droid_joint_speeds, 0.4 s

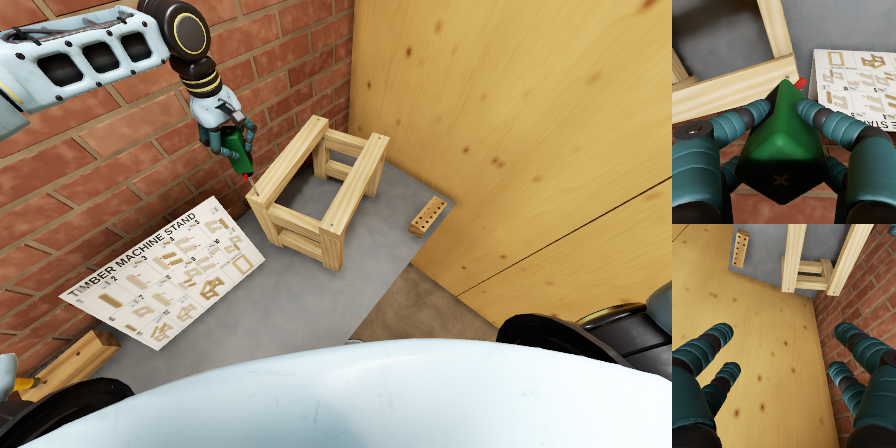R joints 163 11 -114 63 128 -110 -22, 418 -109 1627, 42 -20 -89, 44 90 1, 78, tips 19 -47 131, 19 47 131, -19 47 131, -19 -47 131. L joints 108 30 -108 76 106 -84 -6, 562 158 1233, 4 -2 -100, -65 76 -4, 16, tips 20 15 128, 19 -17 129, -19 -17 129, -19 17 129. Torso joints 910. Base. Camera 119 -9 1594, 51 -7 -86, -13 -99 0

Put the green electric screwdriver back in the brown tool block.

[0.02, 0.02, 0.01, 0.04, 0.01, 0.00, 0.02, 0.31, 0.000, 0.000, 0.000, 0.000, 0.000, 0.000, 0.000, 0.000, 0.000, 0.000, 0.000, 0.000, 0.04, 0.02, 0.03, 0.03, 0.01, -0.05, 0.02, 0.99, 0.000, 0.000, 0.000, 0.000, 0.000, 0.000, 0.000, 0.000, 0.000, 0.000, 0.000, 0.000, 0.002, 0.000, 0.000, 0.000]
